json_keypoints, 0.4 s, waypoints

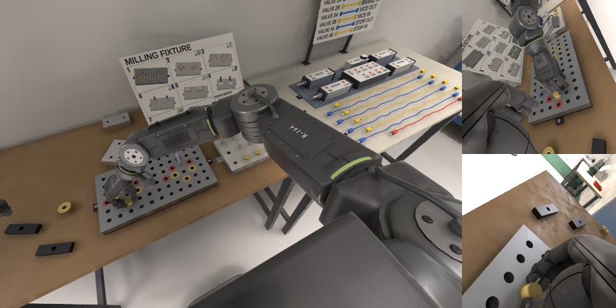R 476 125 39, 0 0 -100, 0 100 0, 13, tips 13 26 104, 21 51 105, 5 52 105, -9 36 47, -18 35 43. L 429 338 210, 0 0 -100, -42 91 0, 81, tips 13 10 103, 18 -89 104, 3 -90 105, -11 -90 102, -24 -88 86. Base. Camera 120 -31 582, 55 -28 -79, -45 -89 0
{"right": {"points": [475.9, 125.4, 158.6, 475.7, 108.9, 38.5, 475.7, 142.0, 38.6], "thumb": [13.0, 26.1, 104.2], "index": [20.5, 51.2, 105.4], "middle": [4.9, 52.4, 105.1], "ring": [-9.0, 36.1, 47.0], "little": [-18.5, 35.4, 42.9]}, "left": {"points": [428.4, 337.6, 329.6, 407.8, 383.5, 209.6, 450.1, 292.2, 209.6], "thumb": [12.7, 10.3, 103.3], "index": [17.7, -89.0, 104.3], "middle": [3.3, -89.5, 105.2], "ring": [-10.5, -90.1, 102.1], "little": [-23.6, -87.9, 85.7]}, "base": [0.0, 0.0, 0.000]}

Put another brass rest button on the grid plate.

{"right": {"points": [476.4, 122.2, 178.5, 476.2, 102.3, 58.5, 476.2, 141.9, 58.5], "thumb": [13.0, 23.0, 104.3], "index": [20.7, 55.1, 105.6], "middle": [4.9, 56.4, 105.3], "ring": [-9.2, 36.2, 46.7], "little": [-18.1, 35.4, 43.0]}, "left": {"points": [428.5, 337.5, 329.7, 407.7, 382.7, 209.4, 450.6, 291.7, 209.9]}, "base": [-0.1, -0.6, 0.000]}
